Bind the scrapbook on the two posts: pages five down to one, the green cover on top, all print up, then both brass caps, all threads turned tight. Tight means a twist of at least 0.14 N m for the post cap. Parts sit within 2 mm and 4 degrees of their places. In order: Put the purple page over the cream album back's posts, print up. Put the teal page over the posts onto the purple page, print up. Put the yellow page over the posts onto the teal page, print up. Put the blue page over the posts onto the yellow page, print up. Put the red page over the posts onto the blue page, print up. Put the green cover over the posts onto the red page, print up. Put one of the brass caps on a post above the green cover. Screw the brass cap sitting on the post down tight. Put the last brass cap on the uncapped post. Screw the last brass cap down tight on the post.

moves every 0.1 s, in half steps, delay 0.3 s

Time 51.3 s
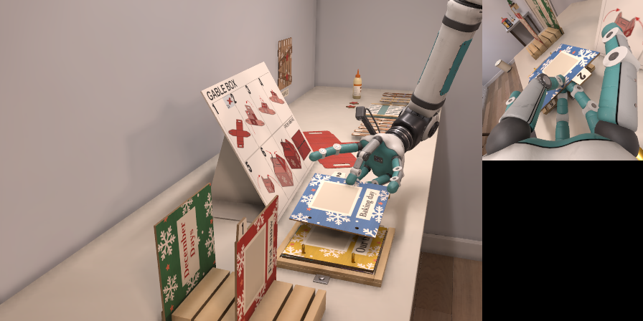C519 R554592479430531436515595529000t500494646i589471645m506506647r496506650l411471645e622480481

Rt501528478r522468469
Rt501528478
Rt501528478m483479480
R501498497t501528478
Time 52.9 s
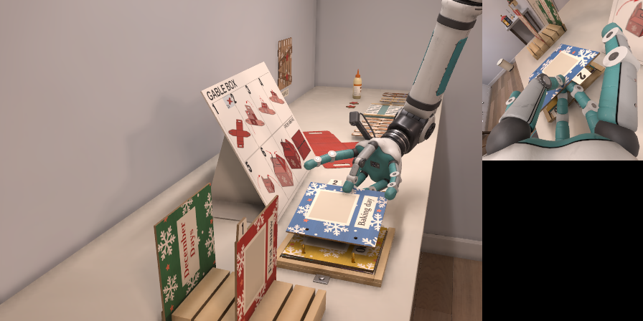C519 R551593471433535434519594530000t500494646i589471645m506506647r496506650l411471645e617478478

R499506494t502528478
R501510497t502528478
R502514499t502528479
R502514499t502527479
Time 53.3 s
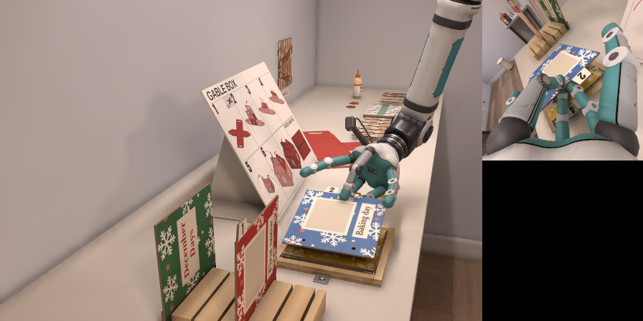C519 R549594466434535434520593530000t500494646i589471645m506506647r496505650l411471645e614477476

R501512497t502528479m483480481r522466467
R502506499t502528478
R502502499t502528478
Rt502528478m483481481
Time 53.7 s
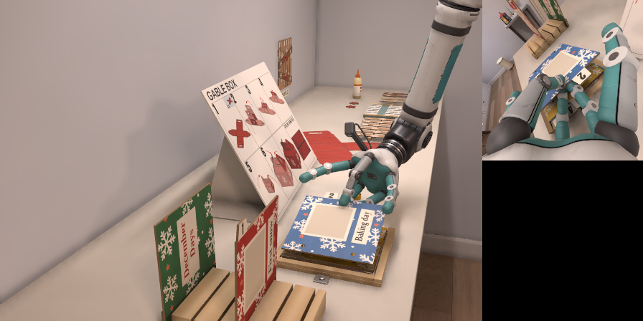C519 R549597465434535434520593530000t500494646i589471645m506506647r496505650l411471645e614480476

Rt502528478
Rt502528478
Rt501515491m491490492r513481486
R502500499504500498500t500499500m500499500r500499500
R501502497506500495500m500501500r499501499
R501502497510500489500m500500499r499502498
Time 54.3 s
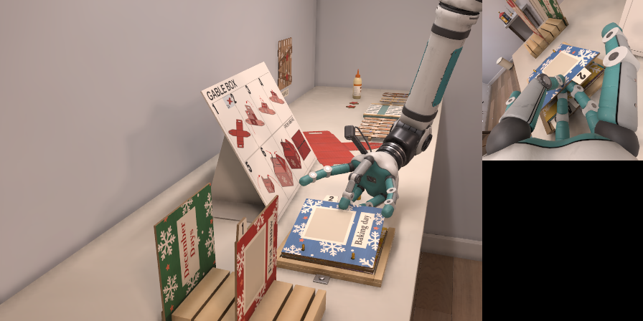C519 R549598466434535434520593530000t500494646i589471645m506506647r496505650l411471645e614481476

R501504497516500483500t500500499m500500499r499501498
R501506497520500482500t500499500m500500499r500500498
R501504497515500486500t500495500i502499499m502503499r498503498l498499499
R501500497507500492500t500492500i512496493m503505499r497504498l488496494
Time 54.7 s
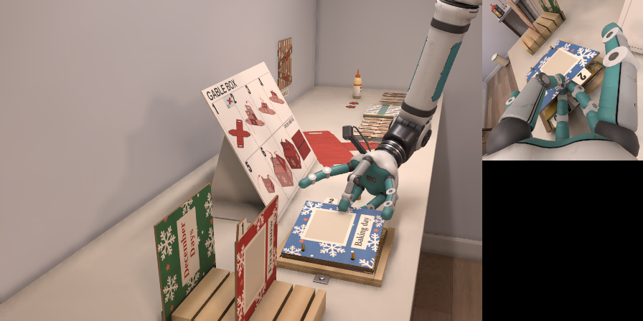C519 R549599466436543436525590535004t500492647i589471645m508509648r494508650l411471645e613479476

Rt500493500i513496492m503505499l484495491
Rt500498500i513496492m501502500r499502500l485495490
Ri512496491l489497492
R501498502t500501500i510496492m499500500r500501500l491497493
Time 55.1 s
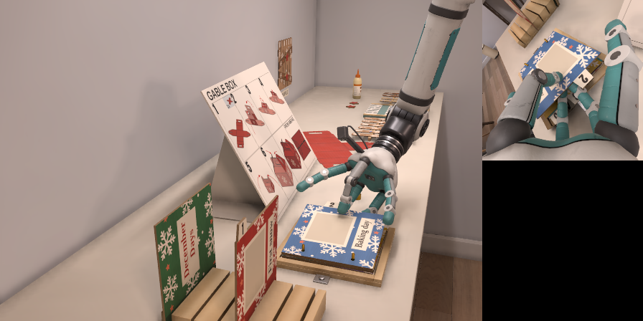C519 R549600465440554441533584543013t500485646i596469642m509512647r492511647l404469642e611472474

R506498508t500499500i507497494
R513498518t500499500l497499497
R518492529505498497500
R520484533509496496500i501500499
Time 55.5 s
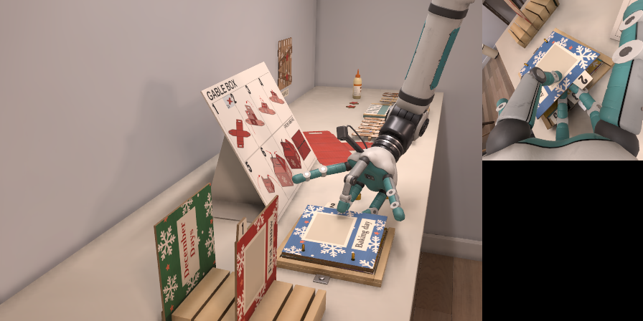C519 R549600466440554441533584543016t500485646i610464632m510513647r491513647l389464631e611472474

R512468521516488497500l497499497
R502456499522480500500
R483448475528472507500
R470446452528466513500
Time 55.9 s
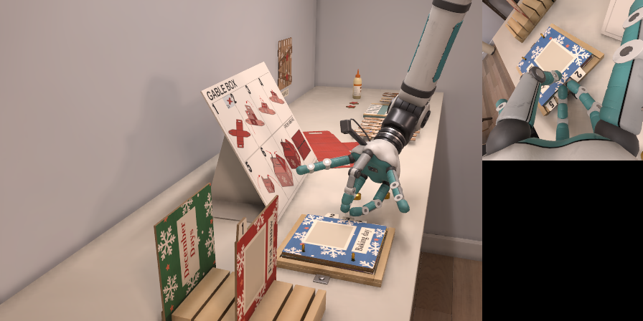C519 R553598472443558442534581548017t500484646i612463630m510513647r491513647l389464631e614470475

R460444435528460517500
R456446426529458519500
R452446419529458519500
R451448417527458520500
